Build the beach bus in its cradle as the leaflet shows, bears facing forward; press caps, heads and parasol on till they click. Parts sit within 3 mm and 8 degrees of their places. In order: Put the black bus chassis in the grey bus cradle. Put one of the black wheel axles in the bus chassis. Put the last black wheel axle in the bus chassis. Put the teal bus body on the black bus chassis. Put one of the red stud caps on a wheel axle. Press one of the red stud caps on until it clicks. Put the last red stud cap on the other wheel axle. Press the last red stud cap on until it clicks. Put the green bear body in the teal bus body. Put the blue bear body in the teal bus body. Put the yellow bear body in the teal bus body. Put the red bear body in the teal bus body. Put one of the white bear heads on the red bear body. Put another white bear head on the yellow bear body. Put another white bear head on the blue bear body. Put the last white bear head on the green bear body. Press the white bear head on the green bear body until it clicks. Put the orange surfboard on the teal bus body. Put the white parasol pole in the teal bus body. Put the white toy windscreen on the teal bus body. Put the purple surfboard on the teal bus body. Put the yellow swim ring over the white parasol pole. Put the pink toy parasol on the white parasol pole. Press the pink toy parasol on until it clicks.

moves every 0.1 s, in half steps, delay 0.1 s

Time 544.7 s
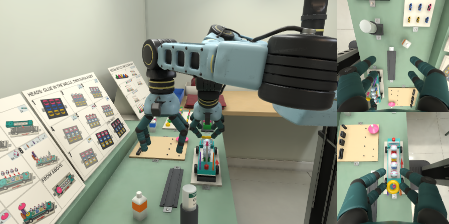C516 R530571440508586551599501484027t518478631i519522631m481522631r481478631e546501482 L495562392500600500401500516069t519543631i519457631m481457631r481543631e542510332

R504504499
R506510498
R506514498
R506516498
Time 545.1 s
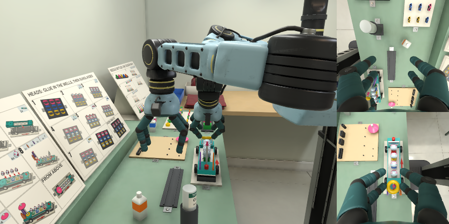C516 R530573439508586551599501484027t518478631i519522631m481523631r481478631e546501482 L495562392500600500401500516069t519543631i519457631m481457631r481543631e542510332

R504516501m500494499
R503516501
R503516501
R503518501
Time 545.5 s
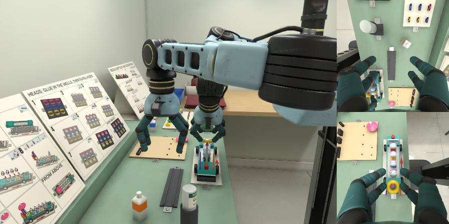C516 R530575439508586551599501484027t518478631i519522631m481523631r481478631e546503481 L495562392500600500401500516069t519543631i519457631m481457631r481543631e542510332

R503518501
R503520501
R503524501m500493499
R503530501
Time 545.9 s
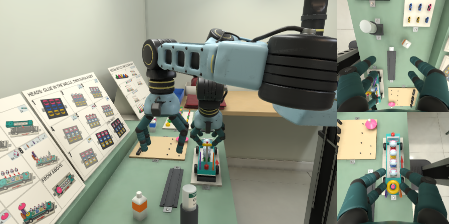C516 R530579439508586551599501484027t518478631i519522631m481523631r481478631e545505480 L495562392500600500401500516069t519543631i519457631m481457631r481543631e542510332

R503540501
R503550501m500493498
R503552501
R503550501e497540497
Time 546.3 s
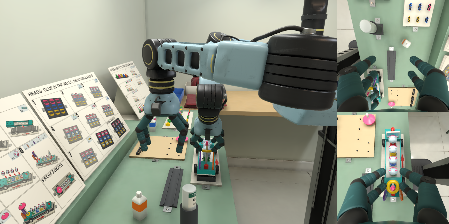C516 R530586439508586551599501484027t518478631i519522631m481522631r481478631e545509479 L495562392500600500401500516069t519543631i519457631m481457631r481543631e542510332

R503536501e496536501
R501526504e496530501
R503518503e498520501
R503516503e499514498
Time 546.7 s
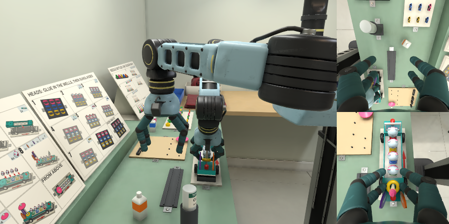C516 R530592439508586551599501484027t518478631i519522631m481522631r481478631e544514479 L495562392500600500401500516069t519543631i519457631m481457631r481543631e542510332

R503510501e500510500
hold
hold
hold
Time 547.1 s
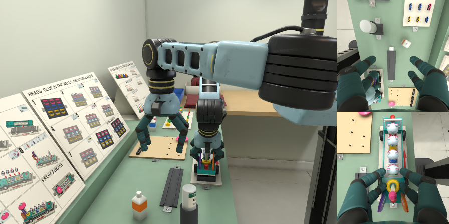C516 R530594439508586551599501484027t518478631i519522631m481522631r481478631e544515479 L495562392500600500401500516069t519543631i519457631m481457631r481543631e542510332

hold
hold
Rt500493500i500506500m500500498r500499499
Rm500501498r500498499
Rm500502498r500497499
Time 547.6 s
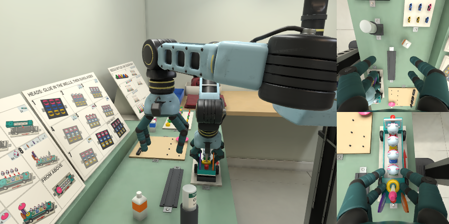C516 R530594439508586551599501484036t518473631i519526631m481523630r481477631e544515479 L495562392500600500401500516069t519543631i519457631m481457631r481543631e542510332

Rm500502499r500497500
Rm500504501r500496501
hold
Rm500503501
Rm500502501
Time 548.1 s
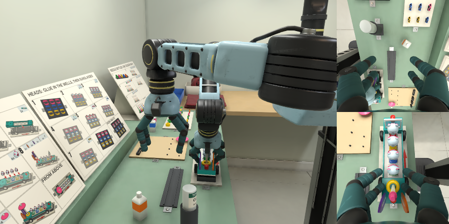C516 R530594439508586551599501484040t518471631i519528631m481528631r481472631e544515479 L495562392500600500401500516069t519543631i519457631m481457631r481543631e542510332

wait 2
R503480501
R501460504
R500444513
R497442529498500501500
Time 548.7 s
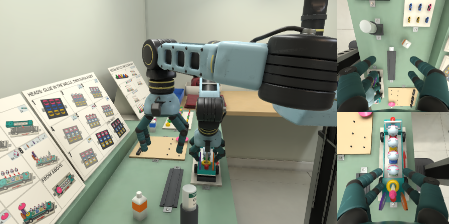C516 R530589439507586551599501484040t518471631i519528631m481528631r481472631e544512480 L495562392500600500401500516069t519543631i519457631m481457631r481543631e542510332

R491456563496500499500
R484474597492500501500t500505500i500495500m500495500r500505500
R478488623490500501500t500510500
R476494634490500501500t500504500i500495500m500495500r500505500
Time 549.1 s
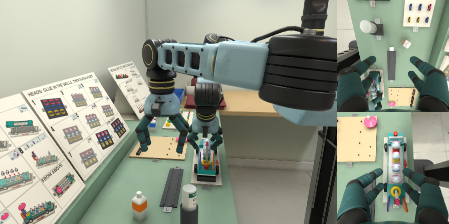C516 R528583453506588547599501484032t518476631i519525631m481525631r481475631e543506495 L495562392500600500401500516069t519543631i519457631m481457631r481543631e542510332

R475498637492500501500t500504500i500495500m500495500r500505500
R475498637492500501500t500503500i500495500m500495500r500505500
R476500636492500501500i500496499m500496499r500504499
R475500638492500501500i500498500m500498500r500502500
